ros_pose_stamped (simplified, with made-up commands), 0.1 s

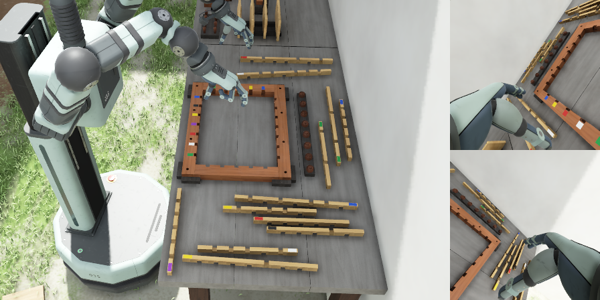R 498 -91 340, 0 0 -100, 100 0 0, 81, tips 13 -11 103, 20 89 104, 5 90 105, -9 33 55. L 457 328 210, 0 0 -100, -100 0 0, 81, tips 13 11 103, 20 -89 104, 5 -89 105, -9 -34 55. Base. Camera 655 -962 1160, -12 64 -76, 98 18 1
right_pose: {position: {x: 0.4978, y: -0.0908, z: 0.3396}, orientation: {x: -0.707, y: -0.707, z: 0.001, w: 0.001}}
right_gripper: {position: 0.0806}
right_thumb: {thumb_x: 0.0126, thumb_y: -0.0106, thumb_z: 0.1032}
right_index: {index_x: 0.0198, index_y: 0.0889, index_z: 0.1043}
right_middle: {middle_x: 0.0052, middle_y: 0.0896, middle_z: 0.1053}
right_ring: {ring_x: -0.0086, ring_y: 0.0335, ring_z: 0.0553}
left_pose: {position: {x: 0.4566, y: 0.3276, z: 0.2098}, orientation: {x: 0.707, y: -0.707, z: -0.001, w: 0.001}}
left_gripper: {position: 0.0806}
left_thumb: {thumb_x: 0.0126, thumb_y: 0.0106, thumb_z: 0.1032}
left_index: {index_x: 0.0198, index_y: -0.0889, index_z: 0.1043}
left_middle: {middle_x: 0.0053, middle_y: -0.0894, middle_z: 0.1053}
left_ring: {ring_x: -0.0087, ring_y: -0.0338, ring_z: 0.0553}
base: {forward: 0.0000, left: 0.0000, turn_left: 0.000}

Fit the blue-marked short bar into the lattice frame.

right_pose: {position: {x: 0.4977, y: -0.0906, z: 0.3395}, orientation: {x: -0.707, y: -0.707, z: 0.000, w: 0.000}}
right_thumb: {thumb_x: 0.0125, thumb_y: -0.0103, thumb_z: 0.1033}
right_index: {index_x: 0.0199, index_y: 0.0890, index_z: 0.1043}
right_middle: {middle_x: 0.0048, middle_y: 0.0896, middle_z: 0.1053}
right_ring: {ring_x: -0.0086, ring_y: 0.0335, ring_z: 0.0552}
left_pose: {position: {x: 0.4565, y: 0.3278, z: 0.2097}, orientation: {x: 0.707, y: -0.707, z: 0.000, w: 0.000}}
left_thumb: {thumb_x: 0.0126, thumb_y: 0.0103, thumb_z: 0.1033}
left_index: {index_x: 0.0199, index_y: -0.0890, index_z: 0.1043}
left_middle: {middle_x: 0.0049, middle_y: -0.0895, middle_z: 0.1053}
left_ring: {ring_x: -0.0087, ring_y: -0.0333, ring_z: 0.0558}
base: {forward: 0.0497, left: -0.0080, turn_left: 0.043}
